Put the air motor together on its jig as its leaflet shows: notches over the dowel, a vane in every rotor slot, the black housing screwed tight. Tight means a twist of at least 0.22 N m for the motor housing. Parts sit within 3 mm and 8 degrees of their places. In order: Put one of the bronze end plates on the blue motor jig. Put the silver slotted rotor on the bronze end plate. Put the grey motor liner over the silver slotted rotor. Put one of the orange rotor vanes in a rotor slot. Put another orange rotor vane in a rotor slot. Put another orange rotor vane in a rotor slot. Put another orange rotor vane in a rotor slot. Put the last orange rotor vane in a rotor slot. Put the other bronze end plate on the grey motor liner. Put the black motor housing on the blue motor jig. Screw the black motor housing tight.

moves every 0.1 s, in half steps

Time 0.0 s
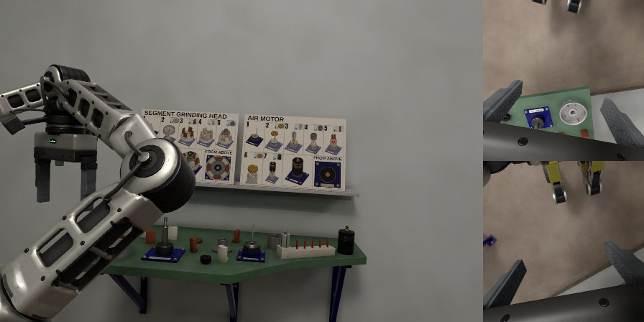C504 R419534410500600500411500546110e470513373 L391524481500600500411500546110e338504445

hold
R500496500 L500496500
R500486500e500486500 L500486500e500486500
R500472500e500470500 L500472500e498470501
R500460500e500460500 L500460500e500460500
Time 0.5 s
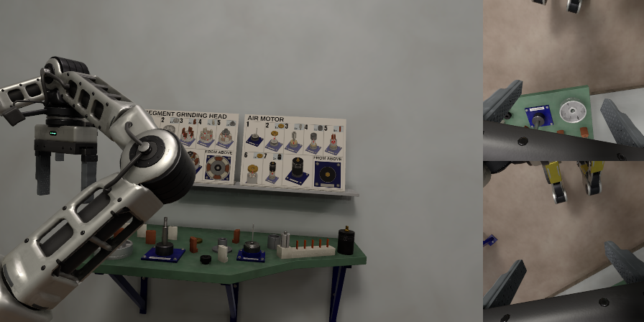C504 R419530410500600500411500546110e470510373 L390520481500600500411500546110e338501445

R500452500e498456501 L500450500e509458496
R500448500e496454501 L500448500e513454488
R500452500e498456501 L500454500e508456491
R500458500e500460500 L500458500e502458499
R500462500e500460500 L500460500e498458501
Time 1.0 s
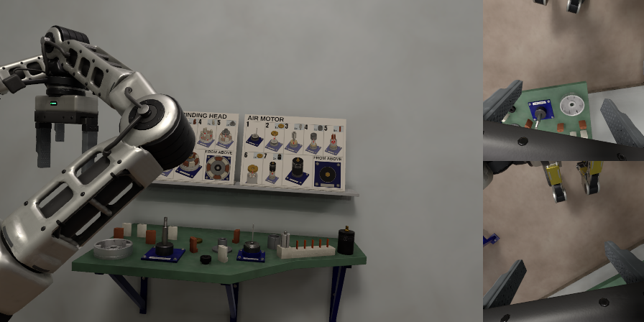C504 R419517410500600500411500546110e469498373 L391507481500600500411500546110e340489443

R500462500e500460500 L500460500e498460501
R500460500e500460500 L500460500e498460501
R500458500e500458500 L500460500e500460500
R500460500e500460500 L500460500e500460500
R500460500e500460500 L500460500e500460500
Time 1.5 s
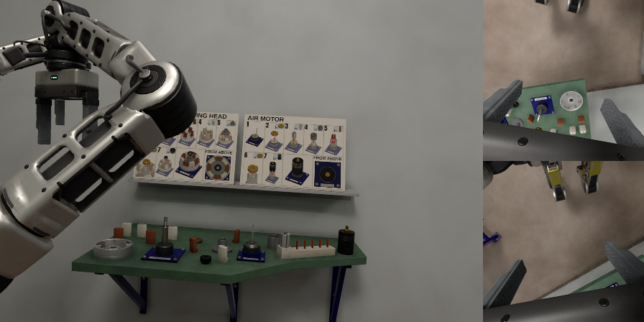C504 R419506410500600500411500546110e470487373 L390496480500600500411500546110e340478443

R500462500e500460500 L500462500e498460504
R500466500e503462500 L500466500e491464512
R500478500e506468498 L500478500e486466511
R500490500 L501490502e491480504
R500498500
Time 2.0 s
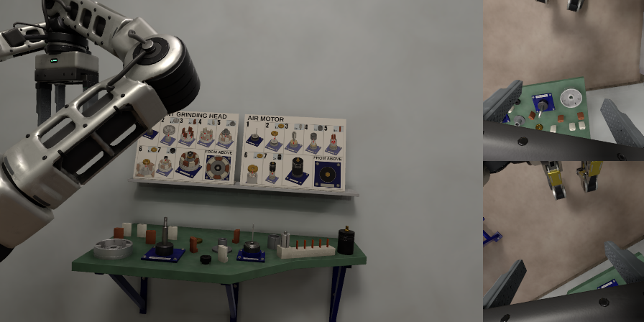C504 R419500410500600500411500546110e470478373 L391490481500600500411500546110e338469445

hold
hold
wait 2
B500500496
B501500489
B502500481
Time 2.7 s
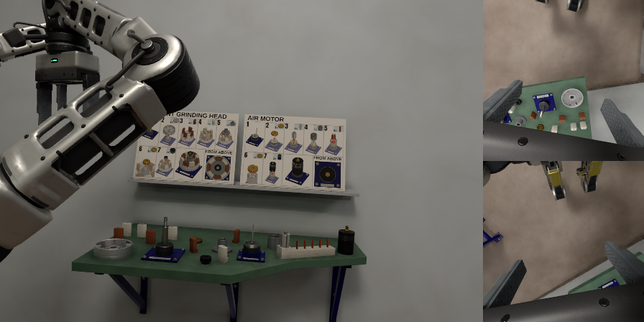C504 R419500410500600500412500547110e470479371 L392490480500600500412500547110e339469445

B503500473
L502500499 B504500465
B505500458
R502500499 B505500452
B506500446
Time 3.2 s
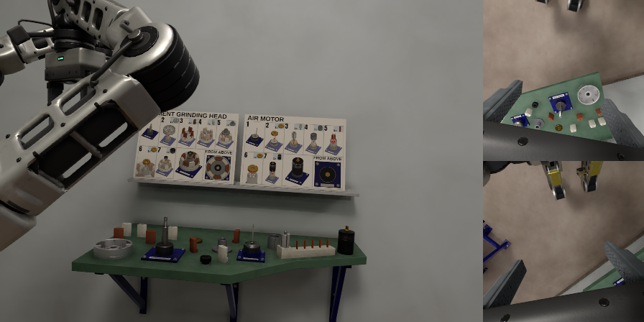C504 R426500403500600500419500559110e471479359 L409490477500600500419500559110e351469450

B506499439
B507499434
L502500499 B507499430
L502500499 B508500426
B508500422
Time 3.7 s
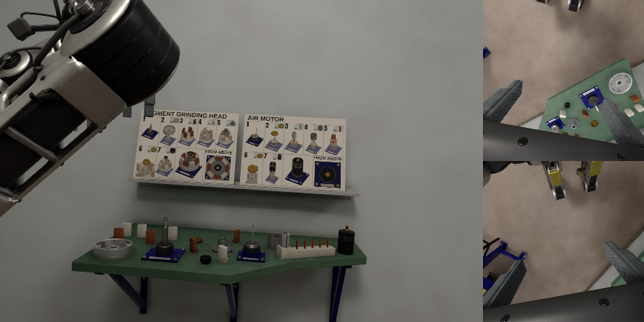C504 R435500390500600500437500578110e468479335 L437490465500600500437500577110e375469453

B508500419
B509499418
B509499417
B509499417
B509499417
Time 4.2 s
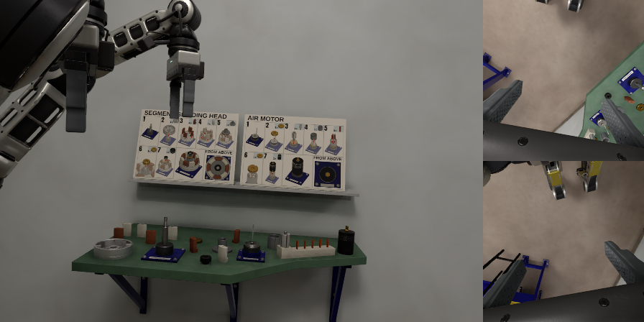C504 R441500372500600500461500592110e456479308 L464490444500600500460500592110e404469450

B509499418
B508500420
B507500423
B507499427
B508499431
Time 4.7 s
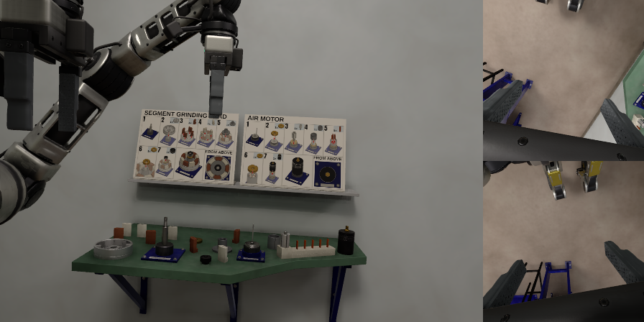C504 R442500351500600500493500600110e437479288 L487490412500600500492500600110e429469438

B507500436
B506500441
B505500447
B505500454
L501500502 B504500461
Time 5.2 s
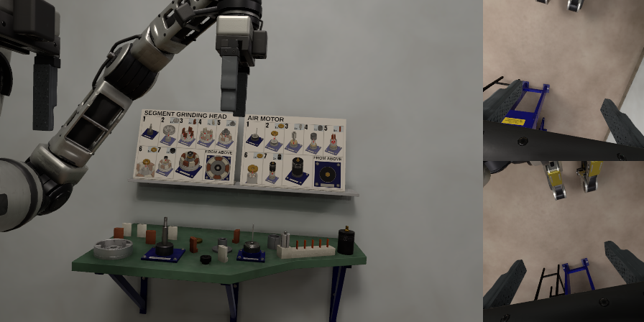C504 R438500337500600500514500599110e420479277 L495490387500600500514500599110e444469425

B504500468
B503500475
B502500483
R501500502 L500500503 B501500491
B502500499
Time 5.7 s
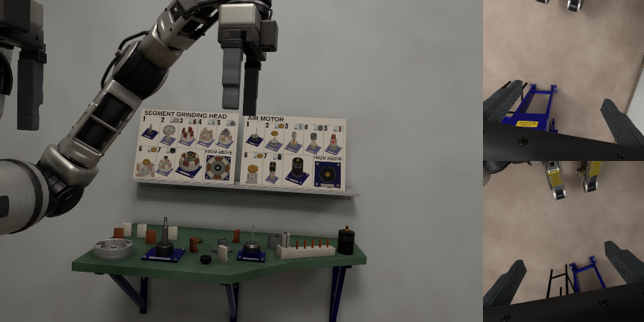C504 R436500332500600500522500597110e413479273 L497490378500600500522500598110e450469420

B505500505
B511500511
B518500516
B525500522
B531501527
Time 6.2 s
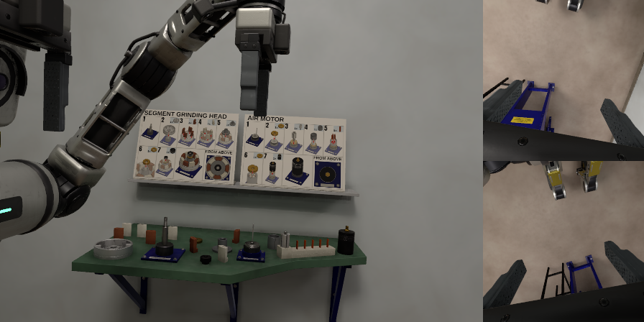C504 R445500334500600500518500598110e425479274 L504489382500600500517500598110e454469421

B536501532
B541501537
L501500502 B547502542
B552502546
B555502550
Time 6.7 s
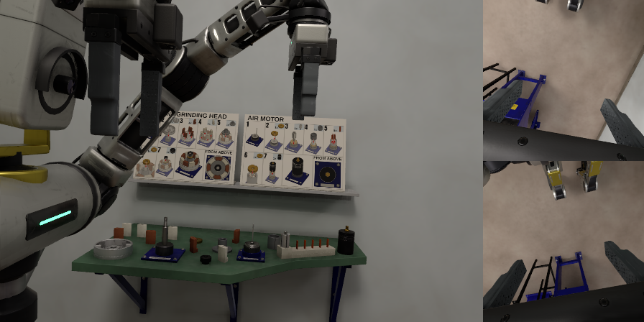C504 R474500340500600500503500600110e463479278 L525489396500600500503500600110e470469428

R501500502 B559503553
B563504556
B566504559
B568504562
B570504564
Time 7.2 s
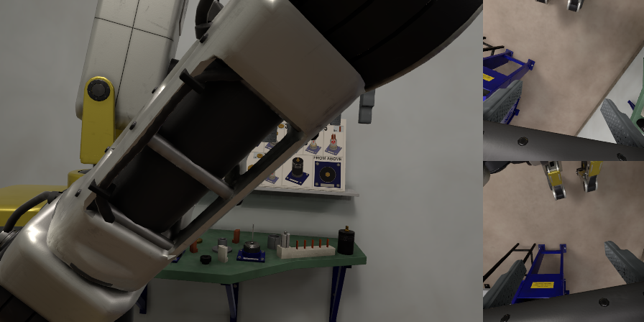C504 R514500357500600500482500598110e516479294 L551490423500600500481500598110e491469442

L498500501 B572504565
B573504565
B573504566
B573505566
B573505565
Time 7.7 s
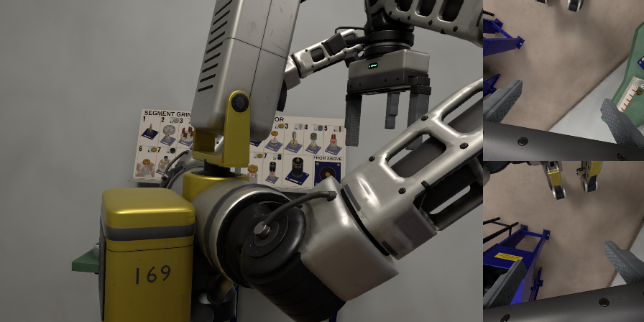C504 R553500386500600500458500591110e571479325 L574489459500600500458500591110e510469463

B572504564
B570504563
B567504561
B564503558
L498500501 B561503555
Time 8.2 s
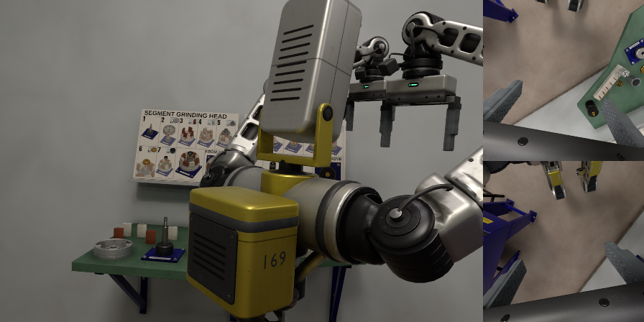C504 R583500423500600500438500578110e615479367 L586490498500600500438500578110e523469487

B558503552
B554503549
B549502545
B544501540
B539501535
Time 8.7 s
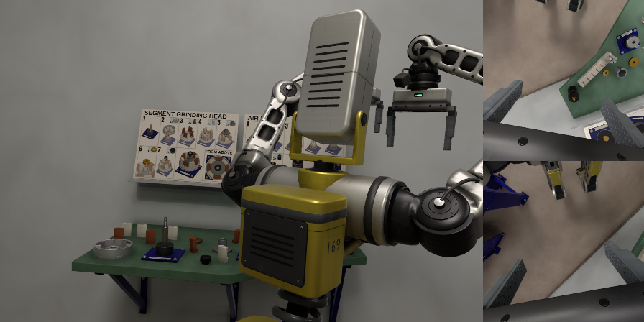C504 R600500454500600499425500566110e640479405 L589490529500600500425500566110e529469507

B534501530
B528501525
L500500497 B522500520
B515500514
R500500497 B509500508
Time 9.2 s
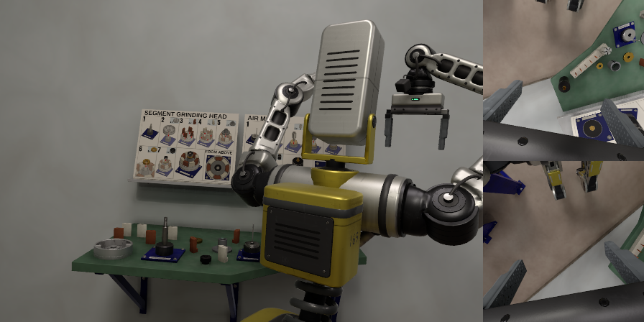C504 R606500471500600499419500559110e651479425 L589490544500600500419500559110e531469517

hold
hold
L496502501500498500460
L478518507500492500460
L452538516502486499473
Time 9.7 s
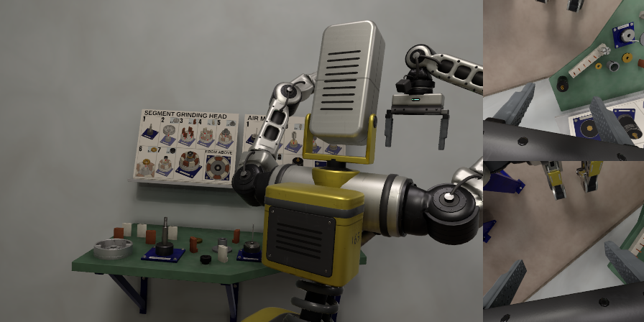C504 R606500471500600500419500559110e651479426 L587491545500600500418500557070e528468518

L428554521502480499500e394498531
L417562522502474499500e387510536
L414566521502472499500e388526537
L414566521502472499500e394540538
L412566522502474499500e400550536
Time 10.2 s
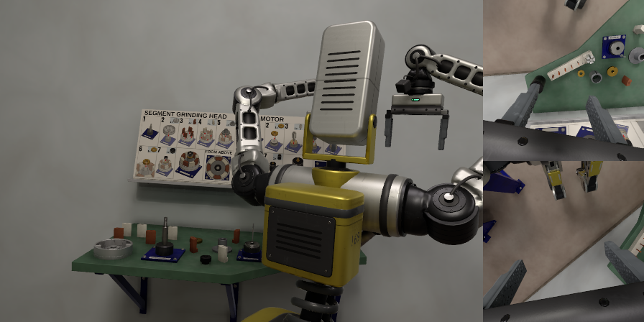C504 R606500471500600500419500559110e651479426 L565508551501600502407501536066e498473528

L413568524503474500500e406558534
L413568524503472500500e412562525
L413566524503472500500e415570520
L412566522503474500500
L412568522503474500500e425578506
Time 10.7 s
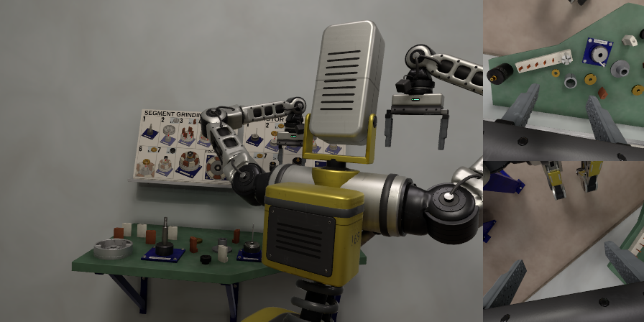C504 R606500471500600500419500559110e651479426 L541526557501600505401501511066e474491534

L412566522503472500500e428584501
L413566524501472502500e434586494
L413566524501474502500e440592489
L412568522501474502500
L412568522503472500500
